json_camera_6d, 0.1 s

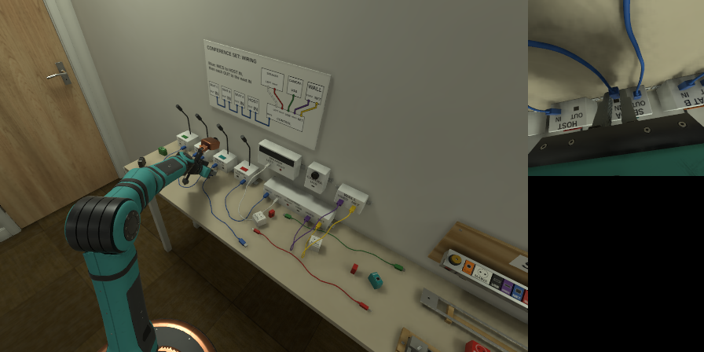R -262 -19 1293, 40 15 90, -80 -42 43, 15. Base. Camera 880, 5 -76 -65
{"arm": {"position": [-0.262, -0.019, 1.293], "rotation": [-0.446, 0.894, 0.053, -0.799, -0.424, 0.426], "gripper": 0.015}, "base": [0.000, 0.000, 0.000]}

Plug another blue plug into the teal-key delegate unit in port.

{"arm": {"position": [-0.260, -0.020, 1.298], "rotation": [-0.446, 0.894, 0.051, -0.799, -0.423, 0.427], "gripper": 0.000}, "base": [0.000, 0.000, 0.000]}
